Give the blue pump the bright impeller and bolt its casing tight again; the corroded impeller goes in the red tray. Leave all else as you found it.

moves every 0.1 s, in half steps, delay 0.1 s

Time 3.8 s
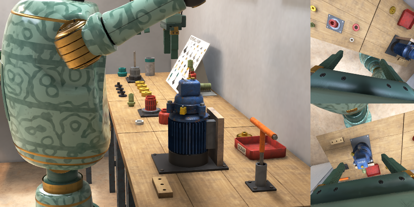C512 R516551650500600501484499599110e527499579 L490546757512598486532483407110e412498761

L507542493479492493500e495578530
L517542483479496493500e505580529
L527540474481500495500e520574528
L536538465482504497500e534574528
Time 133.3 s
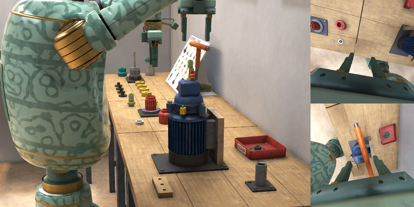C512 R537544664497600498598504517062e522494594 L501572728501600499516499401049e445522773

R504576501497494504470
R495546495
R497518495500500498469
hold
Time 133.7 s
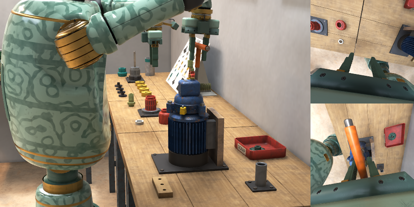C512 R538557664493600495597508522017e526503597 L502572728500600499516499401049e445523773

hold
hold
R498502498500508498500
R491502494504546490500
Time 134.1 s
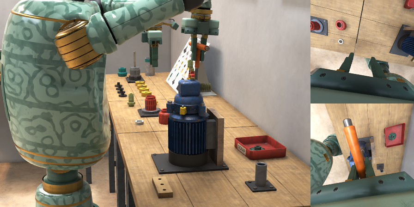C512 R538557664493600495597508521016e526503596 L502572728500600499516499401049e445523773

R485502490507586483500
R487502490506608487500
R495502495503612496500
R498500500498614502500
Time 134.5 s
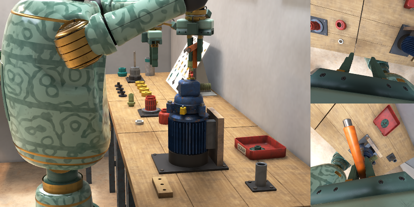C512 R536557663501600501592499460016e527503591 L502572728500600499516499401049e445523773

R498500500498612502500
R498500498500614500500e506514499
R498500498500614500500
R498500500500616500500
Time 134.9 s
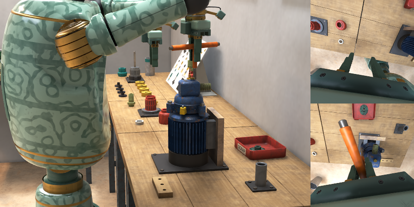C512 R536557663500600501535500406020e528505591 L502572728500600499516499401049e445523773

R500500500500616500500
R500500500500618500500
R500500498498618500500
R498500498498618500500
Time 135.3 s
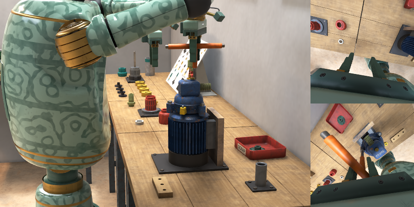C512 R536558663501600501456501410029e529507590 L502572728500600499516499401049e445523773

R498500500500612500500e506518499
R500500500500576500500
hold
hold
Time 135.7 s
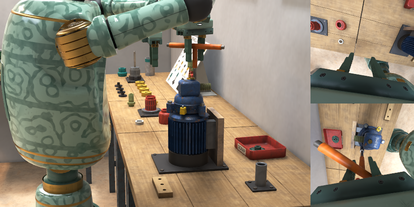C512 R535558663501600500414501449036e530510591 L502572728500600499516499401049e445522773

hold
R500500498500468500500
R500500498500426500500
R498500500500404500500
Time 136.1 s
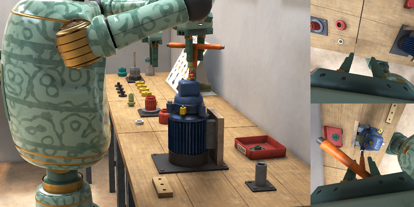C512 R536558663501600500424500435030e529509591 L502573728500600499516499401049e445522773

R498498500500408500500
R498488500502444500500
R498474500502482500500
R498456500500498500500
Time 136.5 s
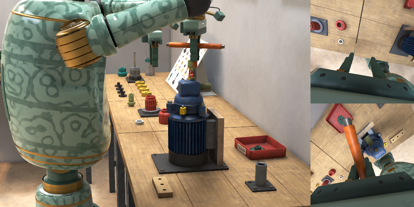C512 R536556663500600500468501405016e529507591 L502573728500600499516499401049e445523773

R498444500500498500500
R500430500500486500500
R501422496500468500500
R503410480500448500500
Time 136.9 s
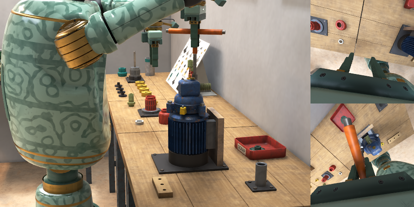C512 R536542662500600500480500402016e524497592 L502573728500600499516499401049e445522773

R505408458500434500500
R511436423500432500500
R517474395500436500500
R523500384500436502500
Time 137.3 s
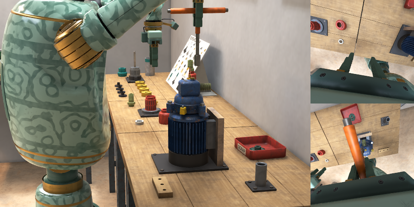C512 R537529651501600500522500403016e521489585 L501573729500600499516499401049e445522773

R529514385500436502500
R542536402500436500500
R556556418500438500500
R566570428498438500500
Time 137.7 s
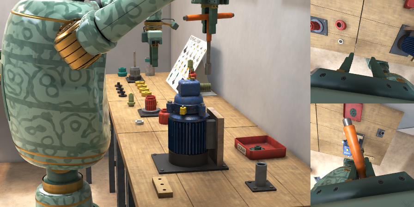C512 R545534629501600501564500423016e521491563 L501572728501600499516499401049e445523773

R569574436498438500500
R569576438500440500500
R569576438500440500500
R569574440500440498500
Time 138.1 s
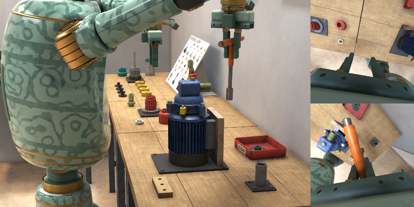C512 R560550615500600500591500459016e523500553 L502572728500600499516499401049e445523773

R569576440500440498500
R566578442500438498500
R561582447500440498500
R543588462500460500500
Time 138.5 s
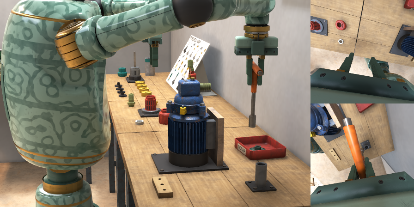C512 R576570601500600500600500508016e526512548 L502572728500600499516499401049e445523773

R522590479500484500500
R507572493500496498500
R500546498
R498522500
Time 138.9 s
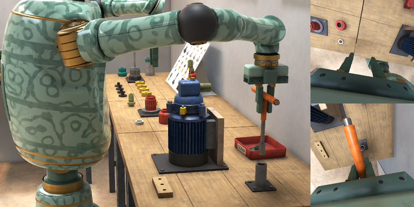C512 R579585598501600500599500515016e528519548 L502573728500600499516499401049e445523773

R498506502
hold
R500498502
hold
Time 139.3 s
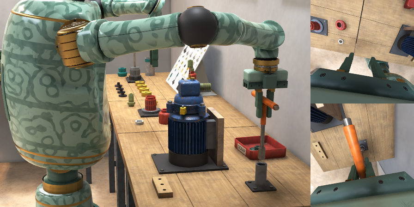C512 R579587598501600500599499515016e528521547 L502572728500600499516499401049e445522773

hold
R498508500
R500520502
R500528500
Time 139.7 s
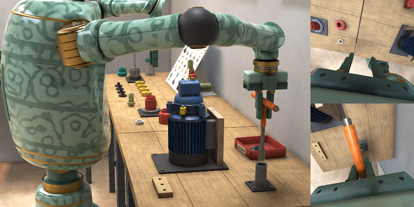C512 R579589598501600500599499515016e528522548 L502572728500600499516499401049e445522773

R500530500
R498534500
R498540500
R498544500
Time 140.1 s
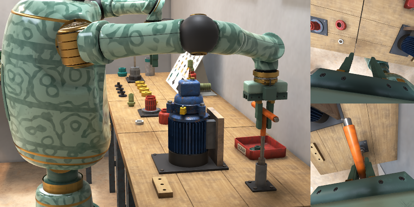C512 R580596598501600500599499515016e529525548 L502572728500600499516499401049e445522773

R498544500
R498534500
R498524500502500500524
R498510500
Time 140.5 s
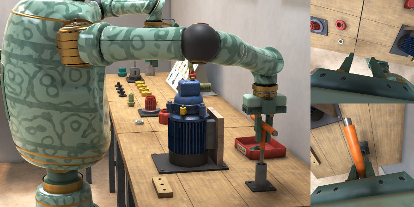C512 R579605598501600500599499515016e530530549 L502572728500600499516499401049e445523773

R498502500500500500500
hold
hold
hold
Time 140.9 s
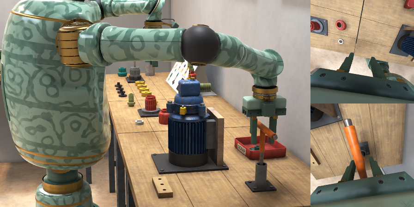C512 R579606598501600501599499515040e530531549 L502573728500600499516499401049e445522773

hold
R500470500500500500509
R500440500500500500525
R496414499
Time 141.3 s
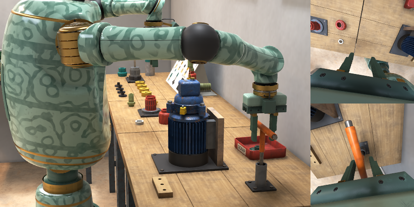C512 R580600598501600501599499515065e529528548 L502573728500600499516499401049e445522773

R488402498500500500516
R468402495
R447410491500500500513
R433424489
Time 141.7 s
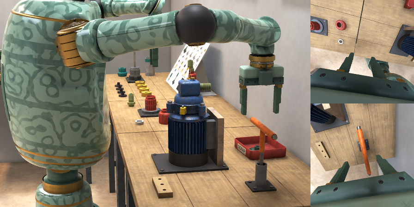C512 R575582598501600501599499515093e527519545 L502573728500600499516499401049e445522773

R427436488500500502506
R437454490
R455468493
R476484496
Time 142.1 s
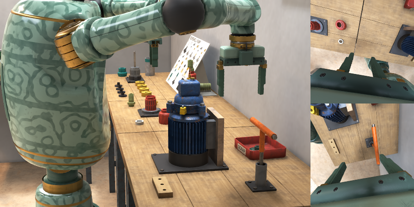C512 R562570595501600501599499515100e520512536 L502572728500600499516499401049e445522773

hold
hold
hold
hold
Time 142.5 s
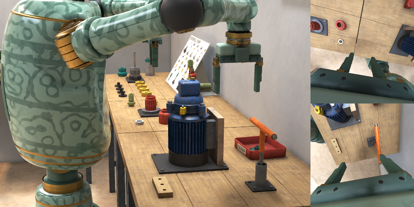C512 R560568595501600501599499515100e519511535 L502573728500600499516499401049e445522773

hold
hold
hold
hold
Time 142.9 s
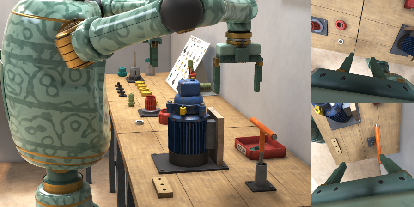C512 R560568595501600501599499515100e519511535 L502572728500600499516499401049e445522773

hold
hold
hold
hold
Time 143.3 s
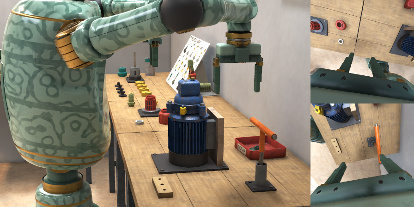C512 R560568595501600501599499515100e519511535 L502572728500600499516499401049e445522773

done
